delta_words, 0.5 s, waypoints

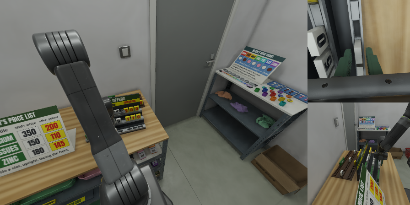R -266 671 492, 1 100 0, 28 0 -96, 26. Base. Camera 733, 0 66 75, 100 0 0

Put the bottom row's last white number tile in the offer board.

R left 23 up 104 away 23 B500500500
